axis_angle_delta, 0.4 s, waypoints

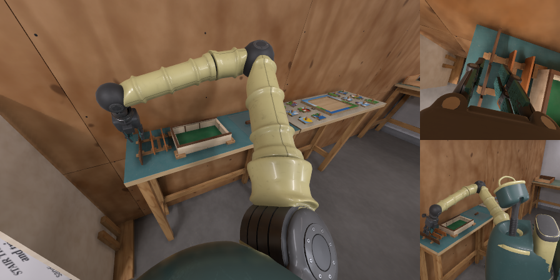R 697 -199 86, 41 -17 -89, -39 -92 0, 32. Camera 110 -63 457, 54 -57 -62, -72 -69 0

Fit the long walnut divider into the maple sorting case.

position: 0.0 0.0 -4.2; rotation: 0.08 0.02 -1.00 0.5
